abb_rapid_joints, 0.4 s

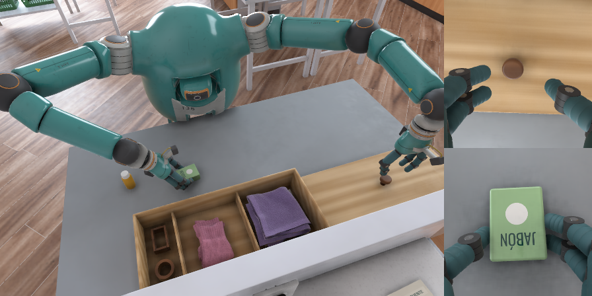R joints 118 76 -117 125 120 -30 32, 378 -111 23, -11 55 -83, 98 20 0, 48, tips 0 -33 146, 12 32 147, -12 32 147. L joints 105 78 -84 60 -77 86 -83, 587 484 111, 0 0 -100, 4 -100 0, 53, tips 0 36 146, 12 -35 147, -12 -35 146. Torso joints 409. Base. Camera 934 -76 767, -65 12 -75, 24 97 -5
T_ROB_R: MoveAbsJ [118.1,76.0,-116.7,124.7,120.4,-29.6,32.3], vmax, fine, tool0;
T_ROB_R: g_MoveTo 48.5;
T_ROB_R: Set_thumb [0.0,-33.3,145.7];
T_ROB_R: Set_index [11.5,32.2,146.8];
T_ROB_R: Set_middle [-11.5,32.3,146.6];
T_ROB_L: MoveAbsJ [104.6,78.4,-84.2,59.7,-76.8,86.0,-83.3], vmax, fine, tool0;
T_ROB_L: g_MoveTo 53.1;
T_ROB_L: Set_thumb [0.0,35.6,145.5];
T_ROB_L: Set_index [11.5,-34.6,146.9];
T_ROB_L: Set_middle [-11.5,-34.6,146.4];
Set_torso [409.1];
Set_base [0.0,0.0,0.0];

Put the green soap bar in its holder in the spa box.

T_ROB_R: MoveAbsJ [120.1,77.5,-115.8,125.8,120.9,-31.7,33.5], vmax, fine, tool0;
T_ROB_R: g_MoveTo 31.6;
T_ROB_R: Set_thumb [0.0,-15.3,140.6];
T_ROB_R: Set_index [11.5,17.0,143.7];
T_ROB_R: Set_middle [-11.5,19.1,144.3];
T_ROB_L: MoveAbsJ [104.6,78.5,-84.2,59.8,-76.8,86.0,-83.3], vmax, fine, tool0;
T_ROB_L: g_MoveTo 53.6;
T_ROB_L: Set_thumb [0.0,35.8,145.5];
T_ROB_L: Set_index [11.5,-34.6,146.8];
T_ROB_L: Set_middle [-11.5,-35.3,146.3];
Set_base [0.0,0.1,0.0];
